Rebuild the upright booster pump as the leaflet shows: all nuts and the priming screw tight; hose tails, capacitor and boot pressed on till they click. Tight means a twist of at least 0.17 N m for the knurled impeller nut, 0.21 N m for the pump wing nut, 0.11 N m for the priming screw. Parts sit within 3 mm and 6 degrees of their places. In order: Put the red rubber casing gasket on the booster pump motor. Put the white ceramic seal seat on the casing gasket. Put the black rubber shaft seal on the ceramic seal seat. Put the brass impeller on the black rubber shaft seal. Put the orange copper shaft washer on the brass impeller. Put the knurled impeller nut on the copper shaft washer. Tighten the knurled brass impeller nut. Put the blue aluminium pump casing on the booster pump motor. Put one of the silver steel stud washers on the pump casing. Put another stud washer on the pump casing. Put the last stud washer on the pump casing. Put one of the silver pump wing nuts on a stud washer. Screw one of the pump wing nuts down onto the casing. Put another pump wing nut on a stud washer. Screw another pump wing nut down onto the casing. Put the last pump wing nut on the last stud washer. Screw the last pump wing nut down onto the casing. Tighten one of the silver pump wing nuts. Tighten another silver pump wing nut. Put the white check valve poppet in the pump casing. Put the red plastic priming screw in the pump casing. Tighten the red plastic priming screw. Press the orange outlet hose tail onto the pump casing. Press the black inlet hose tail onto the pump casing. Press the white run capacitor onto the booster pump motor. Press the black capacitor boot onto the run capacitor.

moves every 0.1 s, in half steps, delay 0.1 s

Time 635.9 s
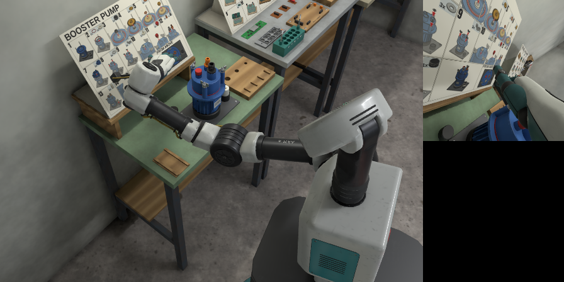C551 R460731505520593530507468594000t555604574i523618619m500613624r486618618l466609599e513726430

R502496497t500499501i500499500
Rt511492504i500498501m501500500r500498500
Rt523467521i500495503m502498501r500476505l500493504
Rt513437539i501491504m504495501r502442494l504462509
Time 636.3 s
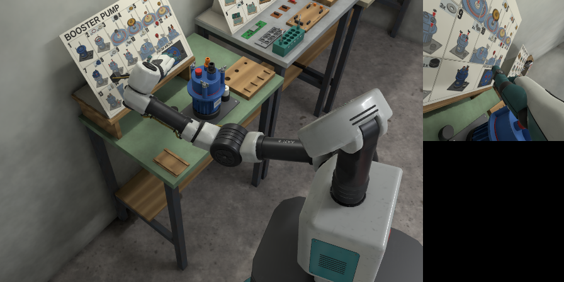C551 R460731505520593530507468595000t561600577i523616619m501613624r486616618l466609599e512726430

Rt478414545i501490505m505494501r503430464l511435490
Rt444420529r503452447l512442460
Rt447445510r502482460l504471456
Rt472472498r501497484
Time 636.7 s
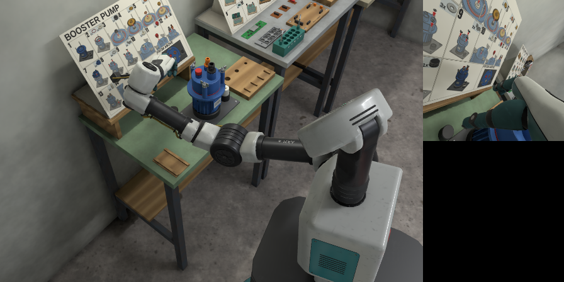C551 R460731505520593530507468595085t536506626i523605624m506607625r489541577l474538577e512726430

Rt493488497m500499500r501500494l504501493
Rt495502500i500496501m500496500r500500496l502500496
R502506501500504504500t495515501i500485501m500488500
R501518506499510509500t496515501i500485501m500488500
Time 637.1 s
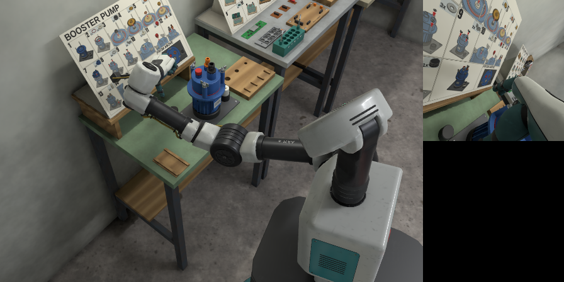C551 R460731505520593530507468595096t518492624i523603625m506604625r490540566l479539561e512726430

R501544510499518516500t498511500i500489500m500488500
R501566514500524523500t499510500i500489500m500488500
R502580515499528528500t500511500i500489500m500488500
R502580515498530529500t500505500i500496500m500489500
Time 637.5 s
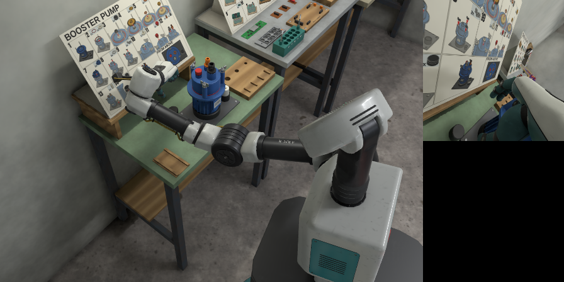C551 R460741507513595527522470593062t515509625i523584626m506587625r490540566l479539560e513727431

R502578513498530529500t500503500i500496500m500495500
R502580513497530531500t500498500i501500500m500499500
R502578513498528529500t501507499i500495499m500497499r500500499l500500499
R502576513499526528500t500501500i500499500m500498500r500501500l501500500
